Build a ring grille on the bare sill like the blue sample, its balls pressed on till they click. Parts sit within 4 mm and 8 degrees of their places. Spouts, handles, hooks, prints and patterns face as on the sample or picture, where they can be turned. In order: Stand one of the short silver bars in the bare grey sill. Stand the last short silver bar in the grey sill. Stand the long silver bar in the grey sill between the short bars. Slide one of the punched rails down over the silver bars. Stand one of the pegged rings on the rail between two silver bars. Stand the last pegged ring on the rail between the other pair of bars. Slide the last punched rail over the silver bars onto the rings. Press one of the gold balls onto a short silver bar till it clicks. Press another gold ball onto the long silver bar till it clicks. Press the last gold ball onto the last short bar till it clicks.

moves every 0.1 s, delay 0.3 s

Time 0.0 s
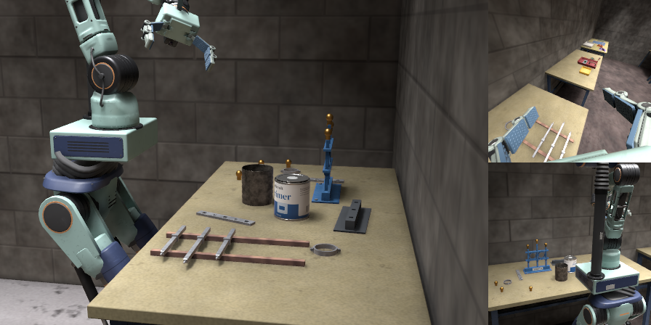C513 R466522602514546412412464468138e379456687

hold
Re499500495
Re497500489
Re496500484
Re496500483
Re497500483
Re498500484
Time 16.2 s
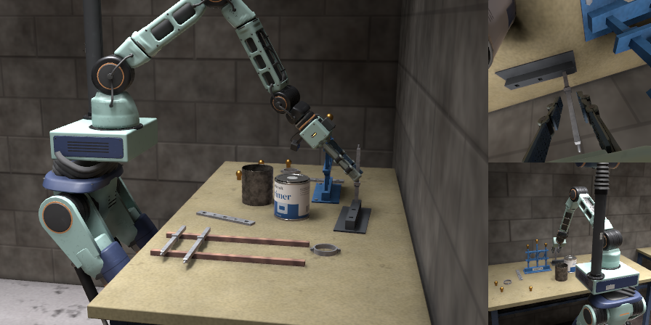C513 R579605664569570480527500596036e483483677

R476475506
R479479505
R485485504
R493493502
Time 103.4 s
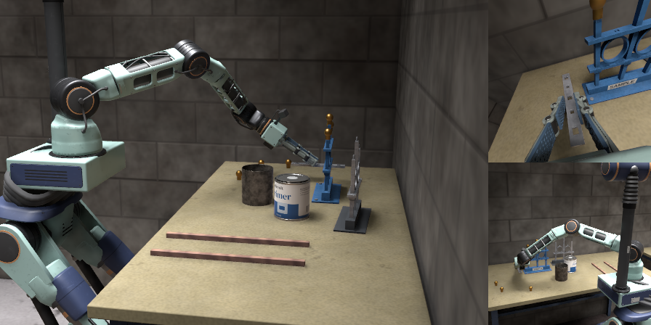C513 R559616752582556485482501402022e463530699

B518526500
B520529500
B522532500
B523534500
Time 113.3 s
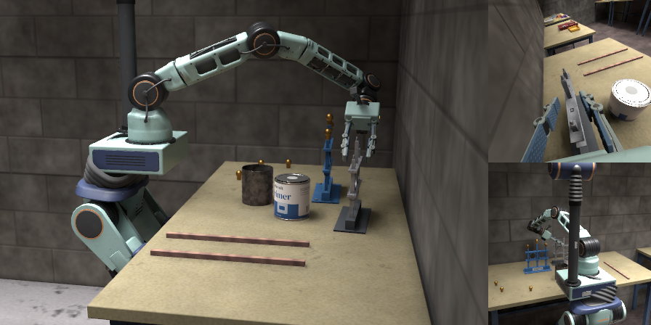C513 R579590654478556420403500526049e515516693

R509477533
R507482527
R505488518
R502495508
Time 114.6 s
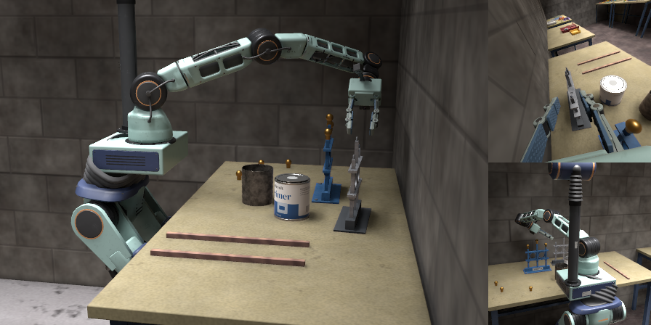C513 R585575676481555419403501523049e516521706

R510485542496482497500
R509490544497481497500
R506493545497481498500
R503497546498481498500
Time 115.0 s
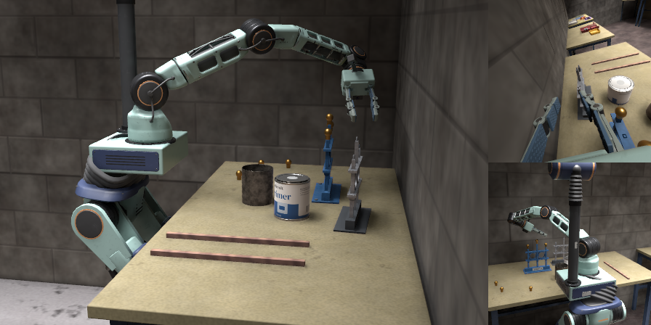C513 R590567691502551414400505501049e512514713

R501500547499481498500
R498502548499481498500
R495505548499482499500
R492507548500482500500
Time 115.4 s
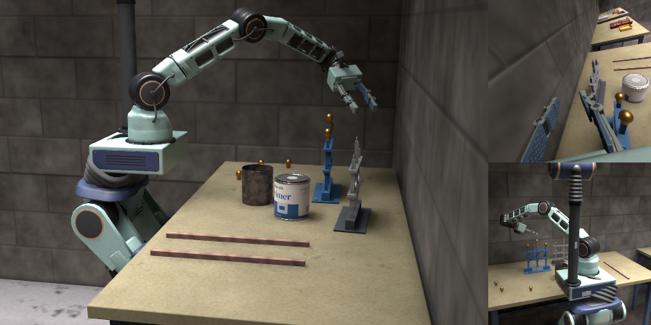C513 R592565711529547416404508472049e505506721

R490508548500481500500
R486510548500481500500
R483512548501481501500
R479513548501481502500e489490503
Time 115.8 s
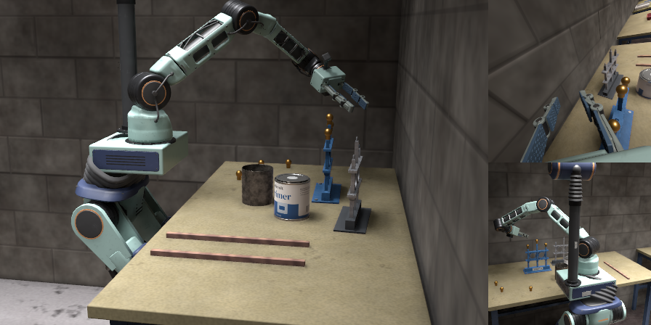C513 R590567732552545427417509446049e498500726

R476513546501481503500
R472515544501482503500
R469516542501482503500
R467518540500482504500
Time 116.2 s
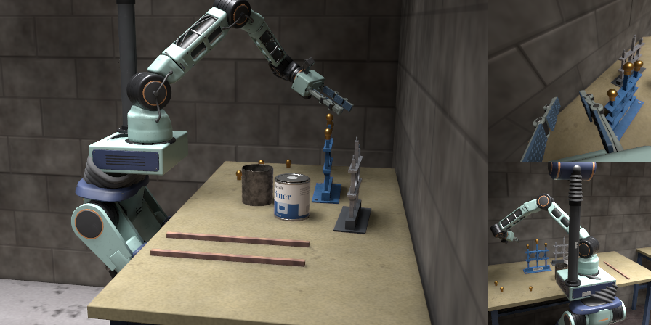C513 R582572754570546446436508424049e493495729

R464519537500482505500
R461521534501483506500
R460522530501484506500
R459525527500484506500
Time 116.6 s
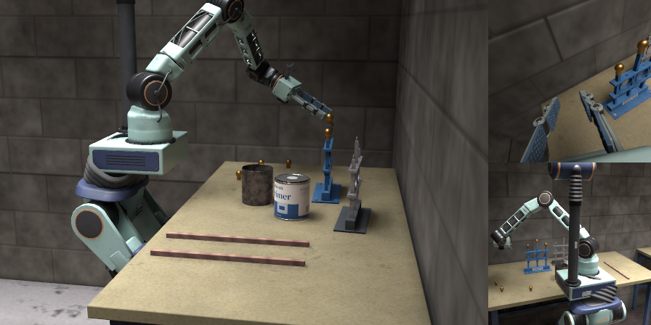C513 R570579770579549464456506410049e487491731

R458527524499485506500
R458528520499486506500
R457530517499486507500
R456532514499486507500
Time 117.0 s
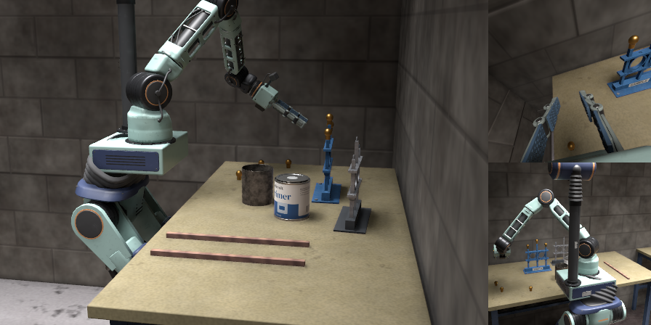C513 R550590786581557488483504402049e483489732

R458532510499487507500
R459534507499488507500
R463532505499489506500
R473529503499492505500
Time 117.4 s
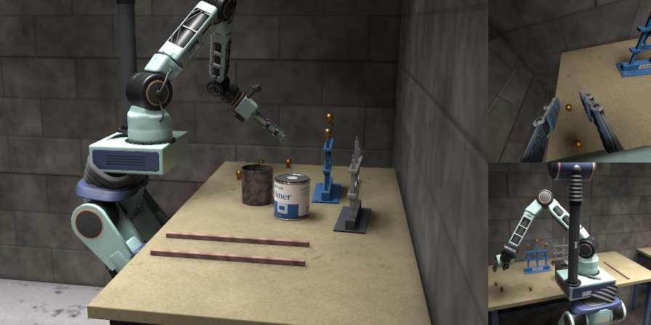C513 R531604793577564504504501400049e482490735

R485522502499496503500
R494515501
R499508500
hold
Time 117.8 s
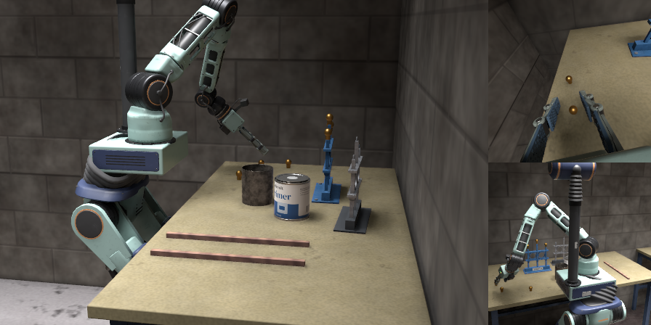C513 R517617795570570513518501402049e483494740

hold
hold
hold
R500506500
R500512500
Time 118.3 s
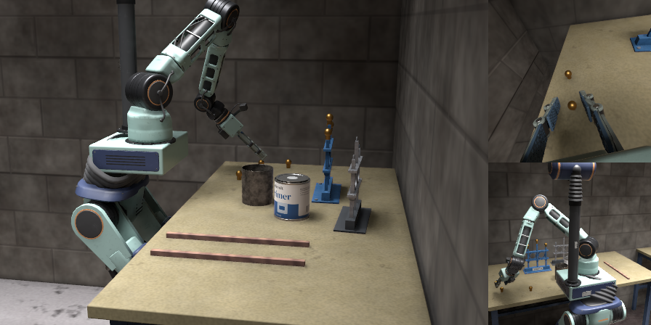C513 R516620795570570513518500402049e484497742

R500516500
R500516500
R500512500
R500507500
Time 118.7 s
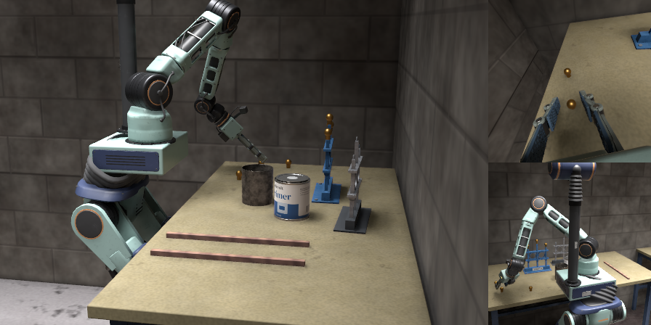C513 R516623795570570513518500402049e485499743

R500503500
hold
hold
R500500500500500500460
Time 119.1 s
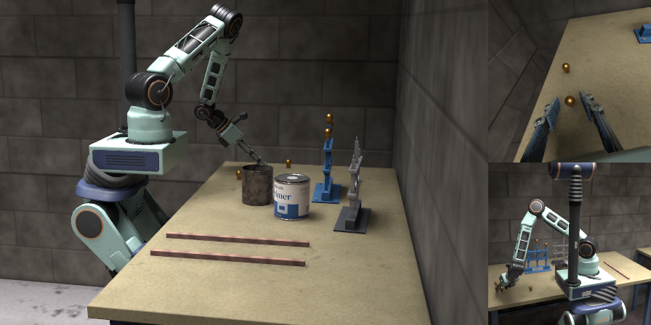C513 R516628795570570513518500402049e487503746

R500500500500500500460
R500500500500500500460
R500500500500500500461
hold
hold
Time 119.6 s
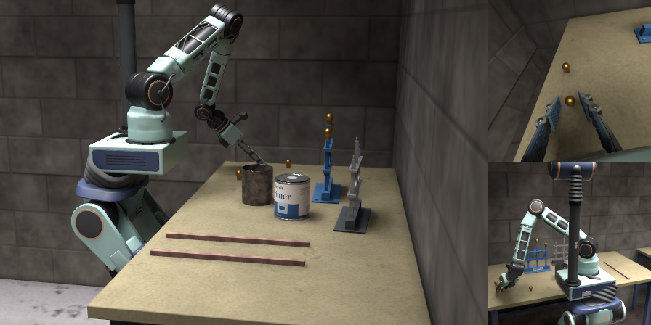C513 R516628795570570513518500402039e487503746

hold
hold
R500492500
R500481499
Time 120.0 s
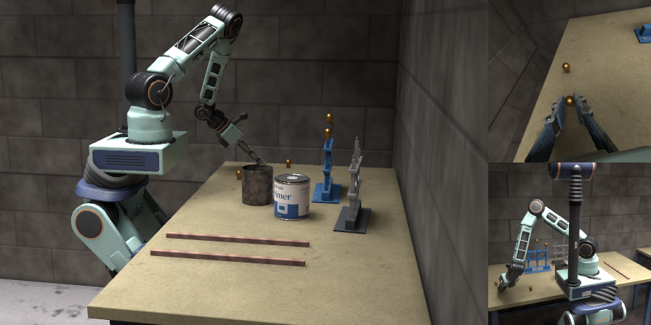C513 R516628795570570513518500402021e487503746

R502469497
R504459493500502501500
R507455485500504502500
R511455478500506502500
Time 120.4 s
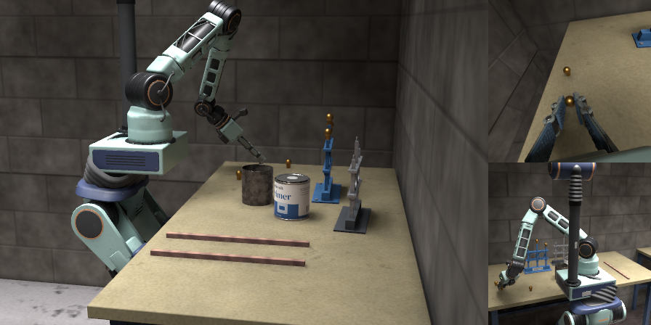C513 R516622795570570513518500402021e485500744

R514456473500507502500
R515456472500507502500
R515457470500508503500
R516459468500509503500
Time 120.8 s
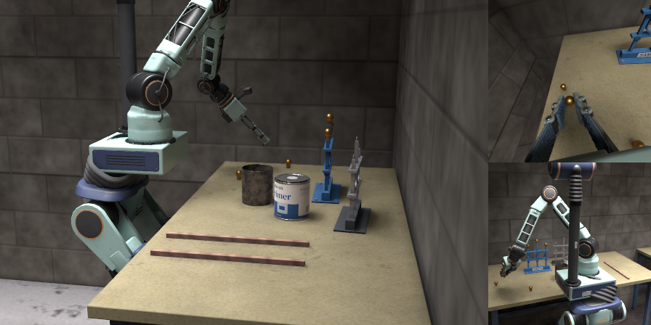C513 R520603787569572509512501401021e478484730

R518460466500509502500
R518462465500509502500
R519464463500510502500
R520467462500510502500
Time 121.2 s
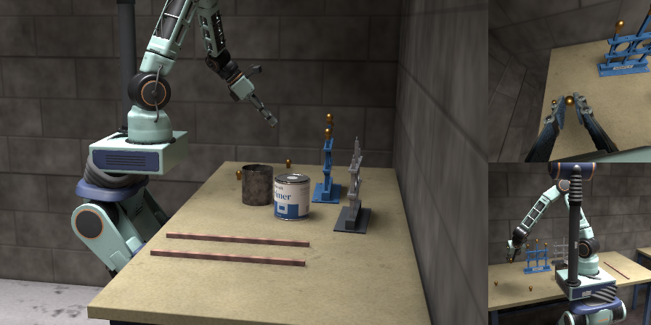C513 R527584773566575501500502400021e465471714

R521469460499511502500
R522471458499511502500
R522476457499511501500
R523478454499512501500
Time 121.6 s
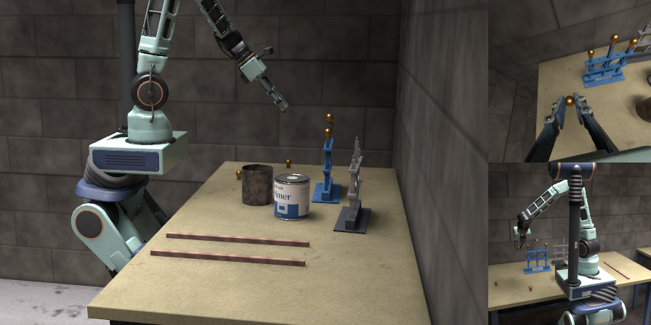C513 R535569756563577492485502401021e452465703

R523480454499513500500
R523481454499513500500
R523483453498512500500
R524485452498512500500
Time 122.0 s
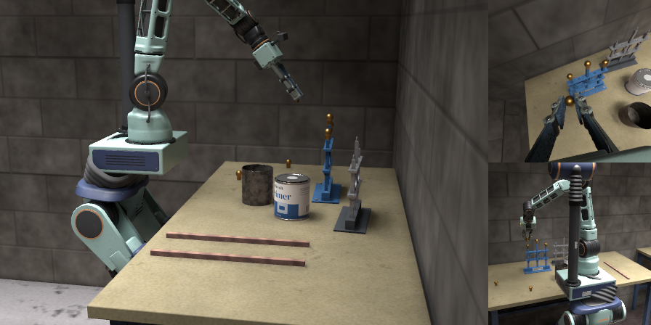C513 R544559739559579483471501404021e445464699

R525489453499513499500
R525492451498513498500
R525497451498513498500
R524502452498513497500
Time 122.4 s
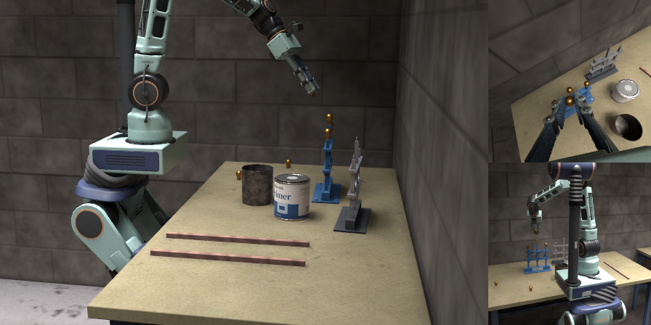C513 R555551716553579469451499413021e446464698

R525508452497512497500
R524514453497511497500
R523520454497512497500
R521525458498511496500
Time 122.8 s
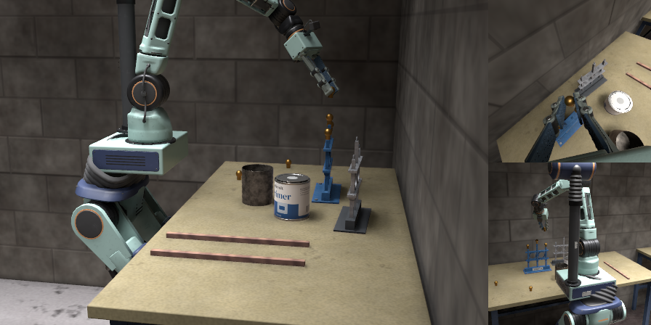C513 R566550694548577457434499424021e455465695

R520529461498509496500e532514491
R518532465498508497500e532516491
R513532475498506497500
R508529487498503498500
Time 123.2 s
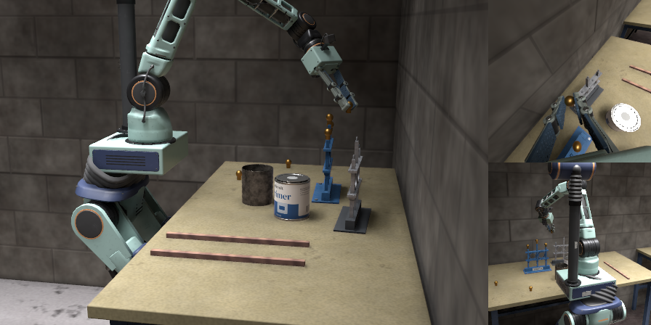C513 R576560674543573447422499437021e468470692

R503520496499501499500
R500513499
R499506501
R500504501
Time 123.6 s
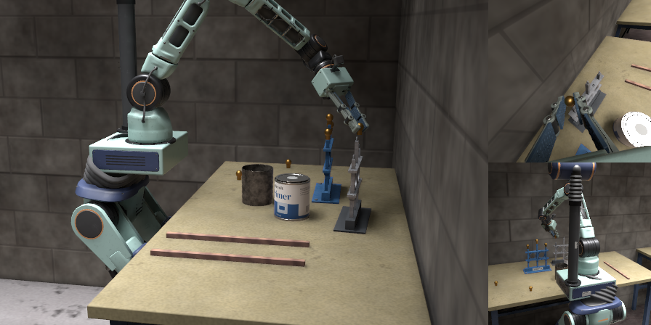C513 R581573665540570441417500444021e480476689

hold
hold
hold
R499503500
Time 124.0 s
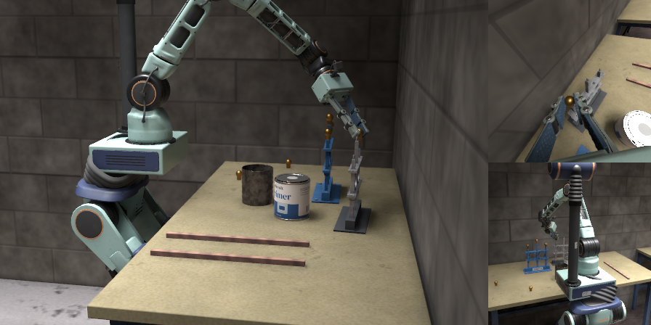C513 R581576665541570441417500443021e482477689

R499506500
R499507500
R500505500
R500505500
R500505500
